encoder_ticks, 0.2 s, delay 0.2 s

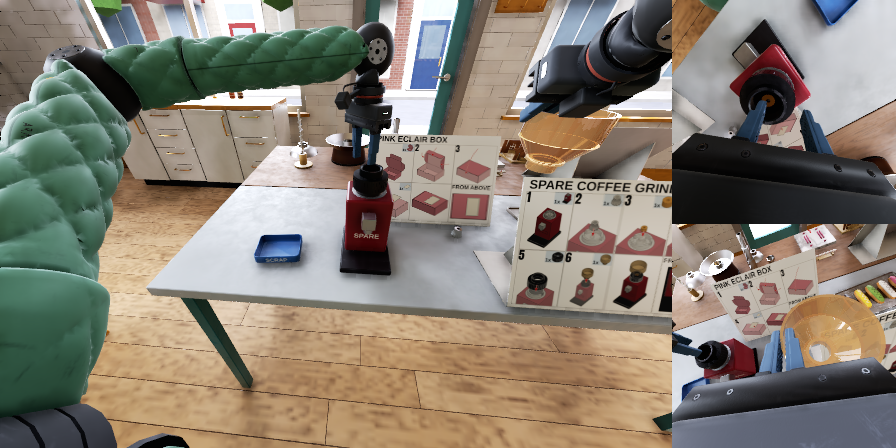R joints 93 54 -52 135 -114 103 67, 627 -217 400, 80 3 -60, 3 -100 0, 7. L joints 114 36 -94 106 111 -94 27, 704 72 278, 0 0 -100, 69 73 0, 48. Torso joints 505. Camera 147 18 479, 78 18 -60, 22 -98 0
3101,2658,1459,3583,755,3222,2813,7,3345,2456,980,3253,3310,976,2355,48,505

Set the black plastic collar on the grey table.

3100,2658,1459,3584,753,3223,2813,0,3337,2439,995,3264,3310,973,2229,104,506
